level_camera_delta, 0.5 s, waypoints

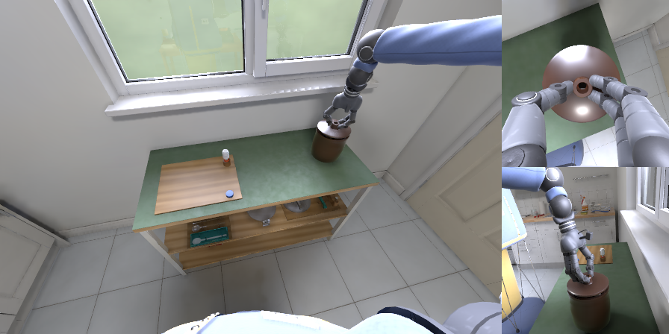R 415 504 774, 9 96 28, 97 -3 -23, 25, tips 0 -31 176, 15 16 177, -15 16 178. Camera 711, 0 72 69, 100 0 0

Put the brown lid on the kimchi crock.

R500503499500499500485t500525491i500483493m500479491
